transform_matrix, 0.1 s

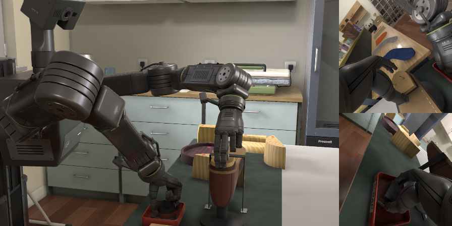R 390 -134 888, 1 1 -100, 63 77 1, 44, tips 13 11 104, 20 68 105, 5 68 105, -8 34 52, -17 33 47. L 534 -170 1034, 1 -2 -100, 20 98 -1, 65, tips 12 0 104, 20 -78 105, 5 -78 105, -8 -33 53, -18 -33 48. Base. Camera 462 -1117 1329, -6 98 -19, 100 6 0
right matrix: -0.775 0.632 0.005 0.390 0.632 0.775 0.009 -0.134 0.002 0.011 -1.000 0.888; gripper: 0.044; thumb: 0.013 0.011 0.104; index: 0.020 0.068 0.105; middle: 0.005 0.068 0.105; ring: -0.008 0.034 0.052; little: -0.017 0.033 0.047
left matrix: -0.980 0.198 0.012 0.534 0.198 0.980 -0.018 -0.170 -0.015 -0.015 -1.000 1.034; gripper: 0.065; thumb: 0.012 0.000 0.104; index: 0.020 -0.078 0.105; middle: 0.005 -0.078 0.105; ring: -0.008 -0.033 0.053; little: -0.018 -0.033 0.048
base: 0.000 0.000 0.000

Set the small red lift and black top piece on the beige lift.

right matrix: -0.752 0.659 0.005 0.391 0.659 0.752 0.010 -0.134 0.003 0.011 -1.000 0.912; gripper: 0.029; thumb: 0.014 0.035 0.099; index: 0.019 0.055 0.103; middle: 0.005 0.055 0.102; ring: -0.008 0.034 0.051; little: -0.017 0.033 0.045
left matrix: -0.980 0.198 0.012 0.533 0.197 0.980 -0.018 -0.168 -0.016 -0.016 -1.000 1.057; gripper: 0.066; middle: 0.005 -0.079 0.105; ring: -0.008 -0.034 0.056; little: -0.018 -0.032 0.050
